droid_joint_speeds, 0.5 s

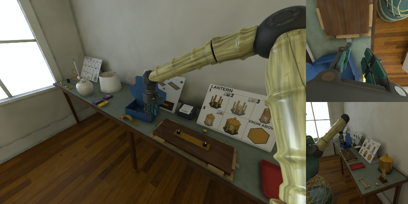R joints 132 18 44 98 -50 -61 22, 745 -28 897, 0 -1 -100, -52 86 0, 37. Torso joints 479. Camera 140 -5 1350, 85 -5 -52, -6 -100 0

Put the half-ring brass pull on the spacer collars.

[-0.25, -0.30, 0.21, -0.48, 0.00, -0.17, -0.47, 0.67, -0.001]
